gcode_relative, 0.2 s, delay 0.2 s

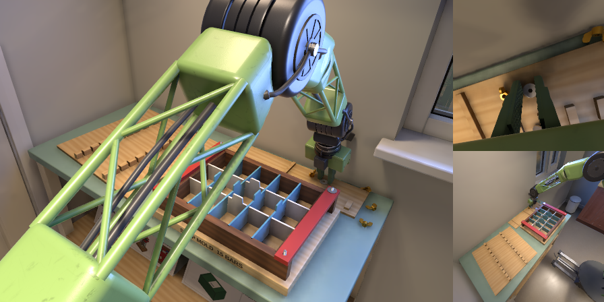R 1114 -132 9, 27 -7 -96, -23 -97 0, 20. Base. Camera 257 -230 632, 75 37 -55, 46 -89 3

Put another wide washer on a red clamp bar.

G91 G1 X-11.5 Y37.9 Z17.1 A0.0 B0.0 C0.0 S14.9
